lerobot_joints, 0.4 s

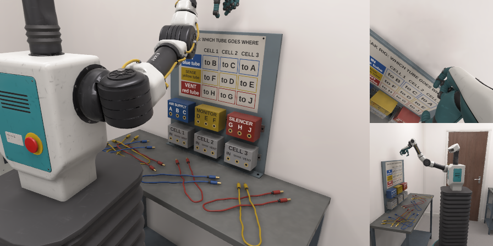R joints 101 -6 51 -10 -111 11, 620 -192 645, 9 1 -100, 98 -19 8, 33, tips 16 13 112, 16 77 109, 6 44 74, -10 40 66, -21 39 60. Torso joints 442. Base. Camera -428 -508 636, 86 38 -36, 41 -91 1
{"j1.pos": 100.5, "j2.pos": -6.0, "j3.pos": 51.3, "j4.pos": -10.1, "j5.pos": -110.6, "j6.pos": 10.7, "grip.pos": 34, "thumb_x.pos": 15.9, "thumb_y.pos": 12.9, "thumb_z.pos": 112.1, "index_x.pos": 15.9, "index_y.pos": 77.5, "index_z.pos": 109.1, "middle_x.pos": 5.9, "middle_y.pos": 43.8, "middle_z.pos": 74.4, "ring_x.pos": -9.9, "ring_y.pos": 40.1, "ring_z.pos": 66.4, "little_x.pos": -21.1, "little_y.pos": 39.1, "little_z.pos": 60.0, "t1.pos": 441.7, "forward.pos": 0.0, "left.pos": 0.0, "turn_left.pos": 0.0}

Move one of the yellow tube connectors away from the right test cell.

{"j1.pos": 81.0, "j2.pos": -5.0, "j3.pos": 73.4, "j4.pos": -16.2, "j5.pos": -110.2, "j6.pos": 14.9, "grip.pos": 14, "thumb_x.pos": 17.6, "thumb_y.pos": 28.6, "thumb_z.pos": 106.7, "index_x.pos": 17.7, "index_y.pos": 66.5, "index_z.pos": 108.3, "middle_x.pos": 5.9, "middle_y.pos": 43.8, "middle_z.pos": 74.3, "ring_x.pos": -10.0, "ring_y.pos": 40.4, "ring_z.pos": 66.3, "little_x.pos": -21.4, "little_y.pos": 39.3, "little_z.pos": 60.2, "t1.pos": 441.7, "forward.pos": 0.1, "left.pos": 0.0, "turn_left.pos": 0.0}
